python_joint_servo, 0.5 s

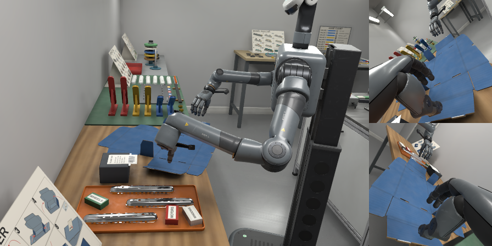R joints -2 58 -8 112 104 -59 -64, 476 -241 102, 15 31 -94, 27 90 34, 49, tips 17 14 123, 27 80 125, 6 80 125, -16 80 121. L joints 1 46 2 104 99 -75 -68, 490 274 102, 13 -32 -94, -24 91 -35, 48, tips 17 -15 123, 27 -80 125, 6 -80 125, -16 -81 121. Torso joints 703. Base. Camera 173 1364 693, 22 -90 -37, -97 -26 5
right.servo_j([-0.030, 1.009, -0.134, 1.951, 1.813, -1.026, -1.117])
right.gripper.move(0.049)
right.move_thumb(0.017, 0.014, 0.123)
right.move_index(0.027, 0.080, 0.125)
right.move_middle(0.006, 0.080, 0.125)
right.move_ring(-0.016, 0.080, 0.121)
left.servo_j([0.018, 0.803, 0.028, 1.809, 1.719, -1.309, -1.190])
left.gripper.move(0.048)
left.move_thumb(0.017, -0.015, 0.123)
left.move_index(0.027, -0.080, 0.125)
left.move_middle(0.006, -0.080, 0.125)
left.move_ring(-0.016, -0.081, 0.121)
torso.move(0.703)
base.move(0.000, 0.000, 0.000)

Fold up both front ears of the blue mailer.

right.servo_j([-0.147, 0.982, -0.141, 2.064, 1.919, -1.098, -1.258])
right.gripper.move(0.050)
right.move_thumb(0.017, 0.015, 0.123)
right.move_index(0.027, 0.081, 0.125)
left.servo_j([-0.120, 0.771, 0.026, 1.949, 1.824, -1.397, -1.281])
left.gripper.move(0.049)
left.move_thumb(0.017, -0.014, 0.123)
left.move_index(0.026, -0.080, 0.124)
left.move_ring(-0.016, -0.080, 0.121)
